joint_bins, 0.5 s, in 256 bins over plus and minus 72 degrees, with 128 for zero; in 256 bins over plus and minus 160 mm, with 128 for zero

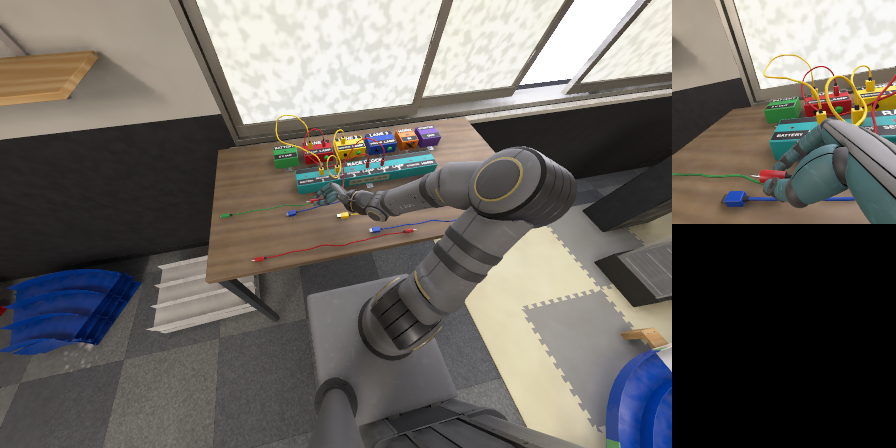R joints 68 31 59 140 114 31 -101, 445 110 72, 10 84 -52, 99 -12 0, 2, tips 13 29 105, 13 50 106, 6 38 54. Torso joints 468. Base. Camera 7 144 625, 52 -11 -85, -21 -98 0

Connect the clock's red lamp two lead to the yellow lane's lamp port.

128 128 128 128 128 128 128 2 128 128 128 128 128 128 128 128 128 128 137 66 128
